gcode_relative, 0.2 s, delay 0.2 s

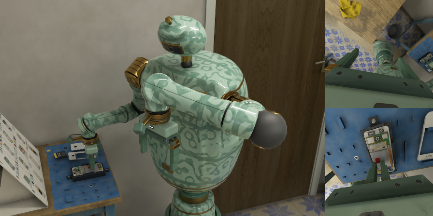R 228 -388 52, 0 0 -100, -45 -89 0, 11. L 368 184 436, 0 0 -100, 0 -100 0, 110. Base. Camera 1017 880 1074, -62 -64 -45, -72 69 -1

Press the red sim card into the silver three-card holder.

T1 G91 G1 X11.7 Y-2.9 Z-2.5 A-1.0 B-1.7 C0.0 S8.6
